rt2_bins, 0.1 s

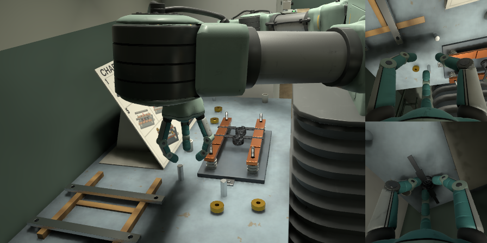R 621 -437 873, 0 3 -100, 87 49 2, 25, tips 0 -19 145, 20 11 146, -18 8 145. L 430 125 950, 0 0 -100, 30 -96 0, 44, tips 0 30 147, 26 -16 146, -26 -15 147. Base. Camera 231 716 1289, 30 -87 -39, -95 -29 -8

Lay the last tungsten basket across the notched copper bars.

0 128 128 129 128 128 128 236 128 127 128 130 129 129 126 129 129 128 128 128 128 128 128 175 128 128 128 128 128 128 128 128 128 128 128 128
